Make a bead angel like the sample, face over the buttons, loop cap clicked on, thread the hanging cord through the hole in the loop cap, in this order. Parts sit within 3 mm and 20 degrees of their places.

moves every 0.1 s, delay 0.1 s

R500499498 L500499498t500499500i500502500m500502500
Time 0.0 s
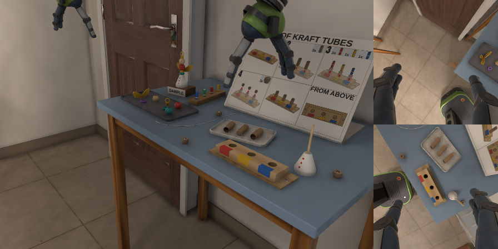C523 R540544419506599513594490532126t500425646i512574647m488574647e497476352 L400536541497596529593513466126t500575645i512426647m488426647e404488447

Lt500496499i500504500m500504500
Lt500484504i500519505m500519505
Lt500482504i500520505m500520505
L501499499t500480503i500521504m500521504
Lt500485500i500521502m500521502
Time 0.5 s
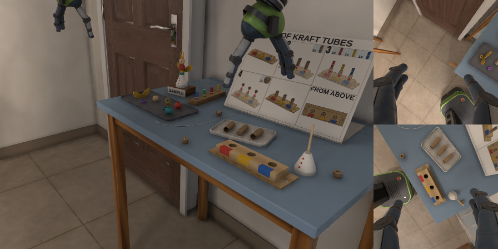C523 R539544419506599513594490532126t500425646i512574647m488574647e497476352 L400536541497596529593513466105t500562648i512440650m488440650e404488447

Lt500488499i500521501m500521501
Lt500488498i500521499m500521499
Lt500489497i500520498m500520498
Lt500491498i500520497m500520497
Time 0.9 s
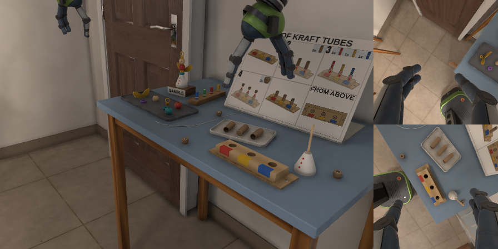C523 R539544419506599513594490532126t500425646i512574647m488574647e497476352 L400536541497596529593513466062t500545648i512465652m488465652e404488447

Lt500495498i500519495m500519495
Li500519494m500519494
Li500516494m500516494
Li500512494m500512494
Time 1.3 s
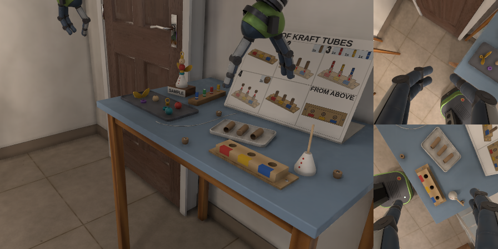C523 R539544419506599513594490532126t500425646i512574647m488574647e497476352 L400536541497596529593513466027t500536645i512492646m488492646e404488447

Li500508494m500508494
Li500505495m500505495
L500498498
L500498497i500501499m500501499
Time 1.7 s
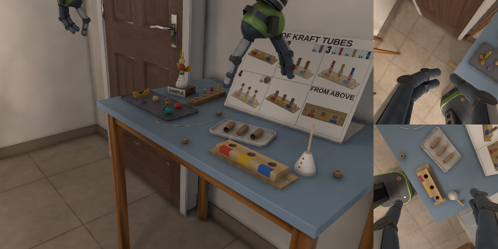C523 R539544419506599513594490532126t500425646i512574647m488574647e497476352 L400536541497596529593513466017t500536645i512501640m488501640e404488447

hold
L501498497
L501498498
hold
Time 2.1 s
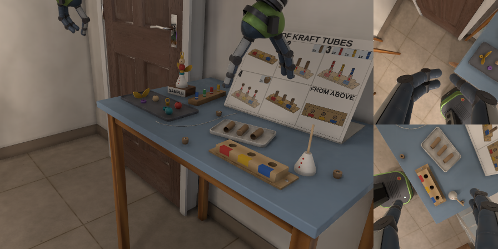C523 R539544419506599513594490532126t500425646i512574647m488574647e497476352 L400536541497596529593513466016t500536645i512502639m488502639e404488447

hold
L511499500506501500500
L522499502511501500500
L536500503517502500500
L545499505520502499500
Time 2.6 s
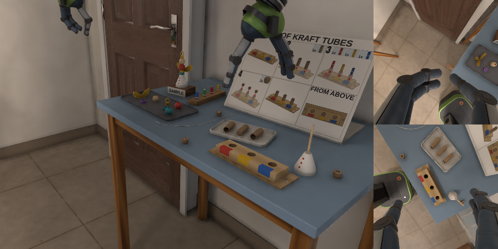C523 R539544420506599513594490532126t500425646i512574647m488574647e497476352 L404536539502593535593511466016t500536645i512502639m488502639e405490443

L554500506521501498500
L559499508519500496500
L563500509512500494500
L563499511504500492500
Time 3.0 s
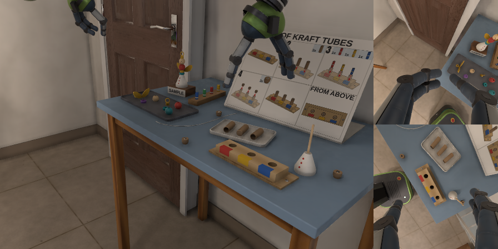C523 R539544419506599513594490532126t500425646i512574647m488574647e497476352 L422535531516584551594502466016t500536645i512502639m488502639e410495425

L560499511494501490500
L556498511487501488500
L549498510483502488500
L543498509481502488500
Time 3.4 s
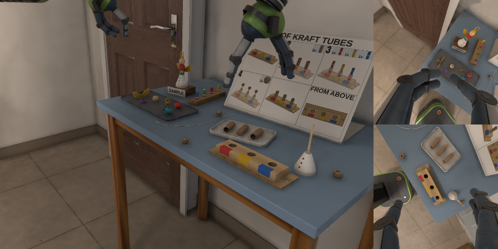C523 R539544419506599513594490532126t500425646i512574647m488574647e497476352 L442535522521589539594493466016t500536645i512502639m488502639e413496419

L538498508480503489500
L534498507480503489500
L529498506483503491500
L523498504486502493500
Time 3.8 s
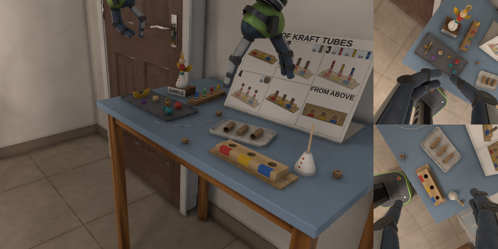C523 R539544419506599513594490532126t500425646i512574647m488574647e497476352 L456535516519598510593486466016t500536645i512502639m488502639e417494431

L514498502491501495500
hold
hold
hold
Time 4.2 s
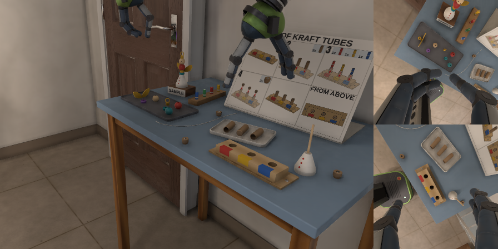C523 R539544419506599513594490532126t500425646i512574647m488574647e497476352 L460535515517598501593484467016t500536645i512502639m488502639e418493435

hold
R501501499 L501501499
R501506499e500505502 L501506499e500506501
R501514499e500513502 L501514499e500515501
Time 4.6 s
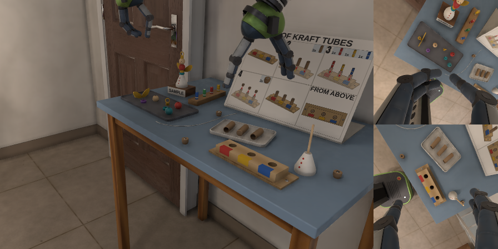C523 R540544419506599513594490532126t500425646i512574647m488574647e497476352 L460536515518598501593484467016t500536645i512502639m488502639e418493435

R500522498e500522501 L500522498e500522501
R500528498e500524502 L500528498e500525501
R500530499e500524502 L500530498e500525500
R500528499e500524502 L500528498e500525501
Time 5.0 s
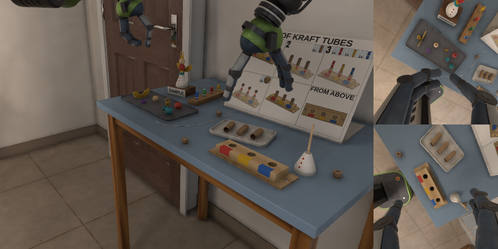C523 R540553419506599513594490532126t500425646i512574647m488574647e497482352 L459544515518598501593484467016t500536645i512502639m488502639e418499435

R500525499e500524502 L500524499e500525501
R500525498e500524501 L501524499e500525501
R500524498e500524501 L501523499e500525501
R501524498e500524501 L501524498e500525501
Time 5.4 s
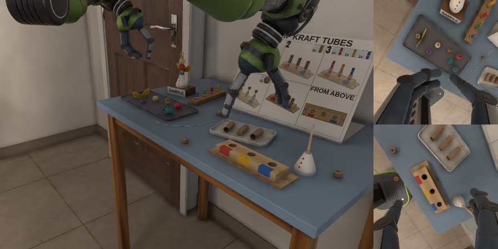C523 R539563420506599513594490532126t500425646i512574647m488574647e497491353 L460554515518598501593484467016t500536645i512502639m488502639e418509435

R501523499e500524501 L500523498e500525501
R501524499e500524501 L500524498e500525501
R500523499e500524501 L500522499e500525502
R500519498e500525500 L500518499e499525502
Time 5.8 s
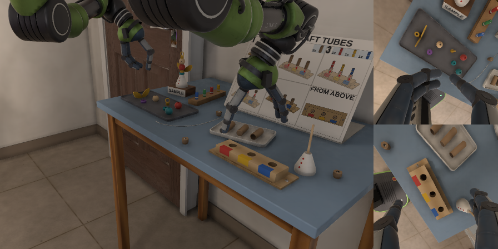C523 R540572419506599513594490532126t500425646i512574647m488574647e497500352 L459563515518598501593484467016t500536645i512502639m488502639e418518435

R500511498e500518500 L500511499e500517502
hold
hold
hold
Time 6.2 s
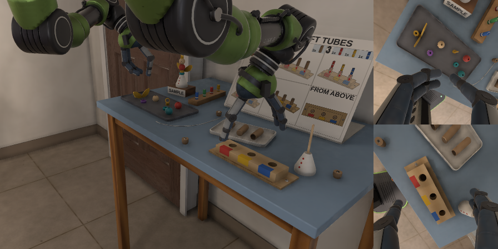C523 R540575419506599513594490532126t500425646i512574647m488574647e497508352 L459567515518598501593484467016t500536645i512502639m488502639e418524435

hold
L502500499
L508502500500500499500
L516506502499501498500
L526511504499501497500
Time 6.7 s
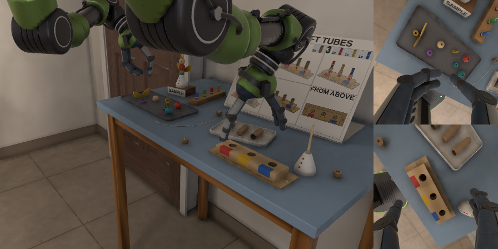C523 R540576419506599513594490532126t500425646i512574647m488574647e497507352 L461567514518598500593483467016t500536645i512502639m488502639e418524435

L533515505498501495500
L536518506498500495500
L535520506499500494500
L530521505499500495500
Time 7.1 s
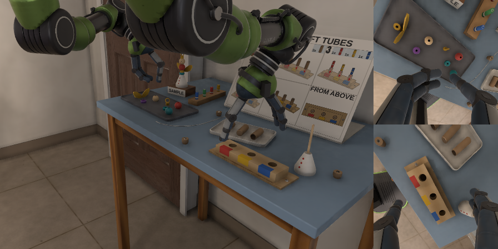C523 R540576419506599513594490532126t500425646i512574647m488574647e497507352 L471573509521598495592479467016t500536645i512502639m488502639e421524434

L524521503499501496500
L515518501
L508515500
L503509499
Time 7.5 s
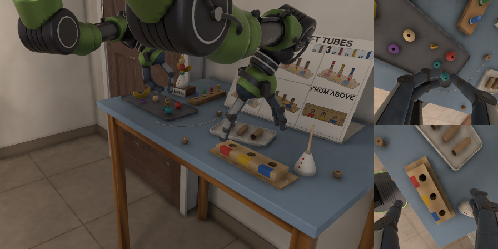C523 R540576419506599513594490532126t500425646i512574647m488574647e497507352 L479580506523597491591475467016t500536645i512502639m488502639e422524435

L502504499
hold
hold
hold
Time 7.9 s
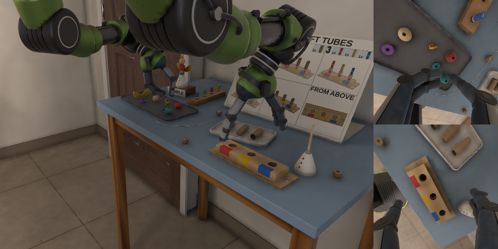C523 R539576419506599513594490532126t500425646i512574647m488574647e497507352 L479583506524597491591475467016t500536645i512502639m488502639e422524435

L499508500500499499500
L499518500
L499526500
L499527500
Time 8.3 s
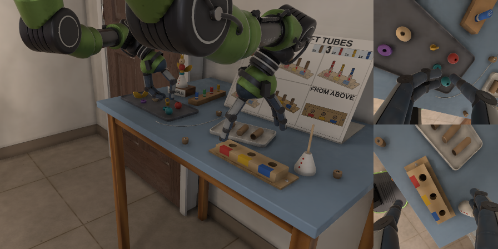C523 R540576419506599513594490532126t500425646i512574647m488574647e497507352 L479587506524597491591474468016t500536645i512502639m488502639e422524435

L499524499501500500500
L500518499
hold
L500503499
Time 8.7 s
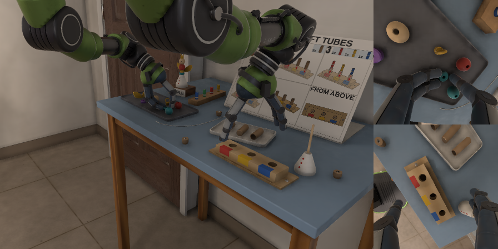C523 R540576419506599513594490532126t500425646i512574647m488574647e497507352 L479595507525596491591474468016t500536645i512502639m488502639e423523437

hold
Li500499501m500499501
hold
Li500498502m500498502
hold
Li500497502
hold
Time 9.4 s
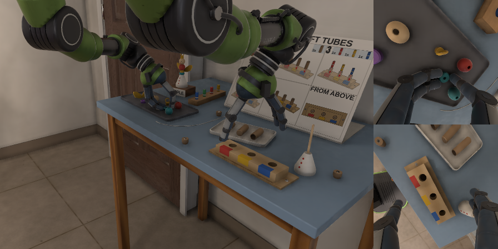C523 R539576419506599513594490532126t500425646i512574647m488574647e497507352 L479595507525596492591474468016t500536645i512503639m488503639e423523438

Lt500495500i500499500m500499500
Lt500496501i500498501m500498501
hold
Li500497502m500497502
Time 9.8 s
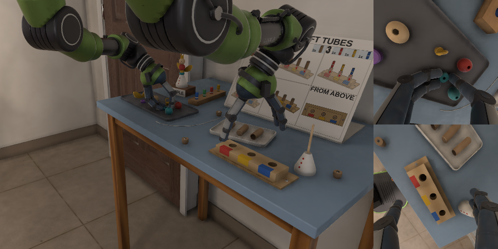C523 R539576419506599513594490532126t500425646i512574647m488574647e497507352 L479595507525596491591474468014t500534646i512503639m488503638e423523438

Lt500497501m500497502
hold
Lt500497501
hold
hold
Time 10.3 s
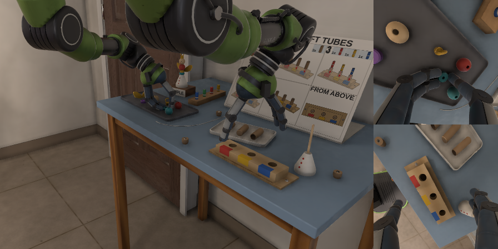C523 R539576419506599513594490532126t500425646i512574647m488574647e497507352 L479595507525596491591473468014t500533647i512501639m488502639e423523438

hold
R505498497506505501500t500508500i500492500m500492500 L500494499
R510496494511509502500t500512500i500488500m500488500 L501484498501500501500
R514493490514513503500t500511500i500489500m500489500 L505469497506500502500i500502499m500502499
R516490486514514503500t500510499i500490499m500490499 L511458495512501504500t500498500i500505497
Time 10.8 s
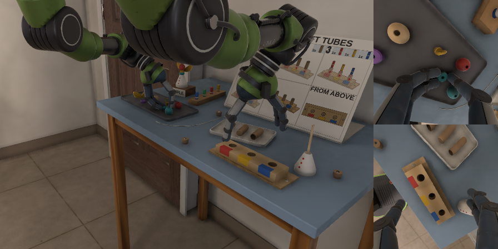C523 R540575418509598518595486526117t500432646i512566647m488566647e495511348 L479593507525596492591473468014t500531647i512500640m488500640e423523437

R518488483514516504500t500511500i500489500m500489500 L523454491517501505500m500503498
R518487480513516504500t500511500i500489500m500489500 L535457488520502505500t500498501i500505497m500503498
R519487479511517505500t500512500i500488500m500488500 L547468485520502504500m500503498
R520486478510517505500t500511500i500489500m500489500 L555479484520503503500t500497500m500503498
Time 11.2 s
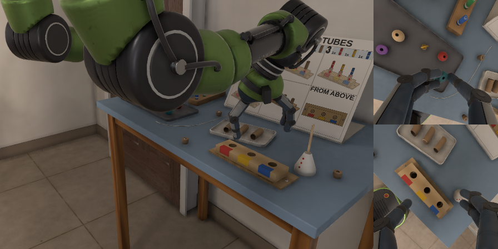C523 R543571411520593531597478505090t500446646i512553647m488553647e487520335 L484579501531595508589474462012t500531648i512503639m488502639e419527423

R521485476509517506500t500511500i500489500m500489500 L560488483518503502500i500502499
R522484475509517506500t500511500i500488500m500488500 L561492482517504501500t500496500i500501499m500501499
R523484474509518506500t500512500i500488500m500488500 L561494482515505501500i500499500m500501500
R524484473508518506500t500512500i500488500m500488500 L561494482513505500500i500498501m500499501
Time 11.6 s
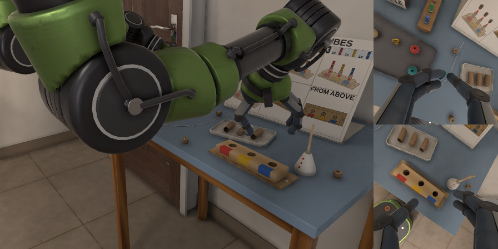C523 R544566400528588538596478481063t500459646i512540647m488540647e478525323 L498573486540588526585475454008t500530648i512505638m488504637e413529407

R524485474507518507500t500507499i500494499m500494499 L560494484510506500500m500498501
R517489482504512505500t500504500i500496500m500496500 L542496488
R508495491t500508498i500494499m500494499 Lm500499501
Rt500501500i500499500m500499500
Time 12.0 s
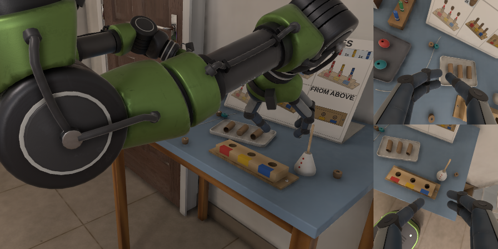C523 R546560388535584541590483459042t500470645i512529647m488529647e470528314 L512570469548581533580475446008t500528649i512503638m488503638e407528402

hold
Rt500494501i500496501m500496501 L499499499500500500500
Rt500492501i500488500m500488500
Rt500494500i500484496m500484496
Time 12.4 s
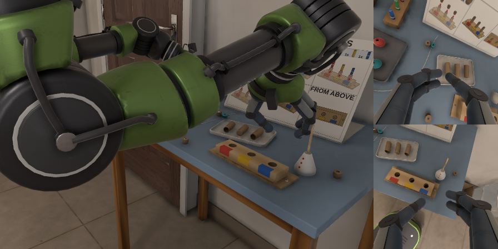C523 R547560388535584541589483459039t500471645i512527647m488527647e470528314 L512571469548581533580475446008t500528649i512503638m488502639e407528402

Ri500483495m500483495
R500499499i500484495m500484495
Ri500486496m500486496 L500500500
Ri500489496m500489496
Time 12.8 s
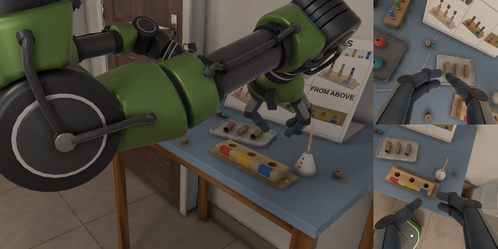C523 R546560388535584541589483459026t500465645i512508643m488508643e470528314 L512570469548581533580475446008t500528649i512503638m488502639e407528402

hold
hold
hold
hold
hold
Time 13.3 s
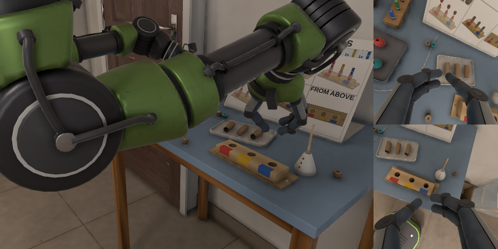C523 R546560388535584541589483459015t500465645i512497639m488497639e470528314 L512571469548581533580475446008t500528649i512503638m488502639e407528402

hold
R499499498
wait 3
R508499498498506501500 Lt500492498i500489505m500490504
R517499496497512502500 Lt500496497i500474508m500475507
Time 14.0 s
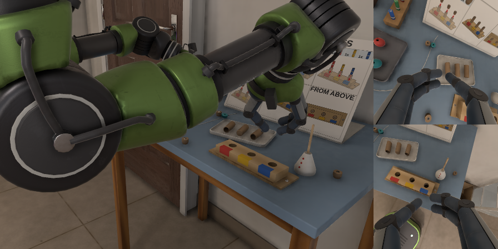C523 R546560388535584541589483459015t500465645i512497639m488497639e470528314 L512571469548581533580475446008t500528648i512503639m488502639e407528402

R524499494495517503500
R527499493495519504500
R528499493494520504500
R528499493494520504500 Lm500497501
